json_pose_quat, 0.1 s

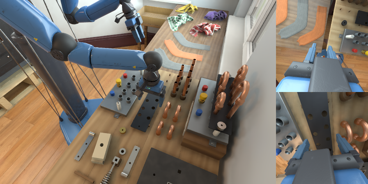R 582 -44 49, 0 0 -100, 100 0 0, 94. L 387 280 149, 37 0 -93, 0 -100 0, 40. Base. Camera 736 -473 628, -30 59 -75, 91 42 -3
{"right": {"position": [0.582, -0.044, 0.049], "rotation": [0.000, 0.708, 0.706, 0.000], "gripper": 0.094}, "left": {"position": [0.387, 0.280, 0.149], "rotation": [0.000, 0.982, 0.000, 0.189], "gripper": 0.040}, "base": [0.000, 0.000, 0.000]}

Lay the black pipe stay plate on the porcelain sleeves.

{"right": {"position": [0.582, -0.044, 0.027], "rotation": [0.000, 0.709, 0.705, 0.001]}}
